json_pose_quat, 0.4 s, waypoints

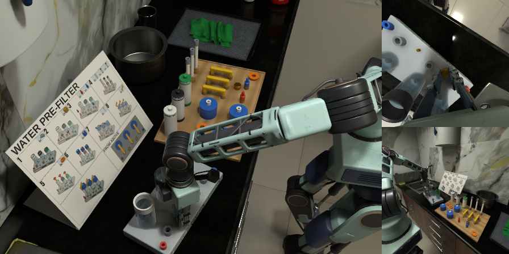R 493 317 58, 0 0 -100, -59 81 0, 22. Base. Camera 370 883 1082, 11 -65 -75, -98 -17 0
{"arm": {"position": [0.493, 0.317, 0.058], "rotation": [0.000, -0.309, 0.951, -0.001], "gripper": 0.022}, "base": [0.000, 0.000, 0.000]}

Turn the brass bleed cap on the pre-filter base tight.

{"arm": {"position": [0.492, 0.318, 0.060], "rotation": [0.000, -0.313, 0.950, 0.000], "gripper": 0.034}}
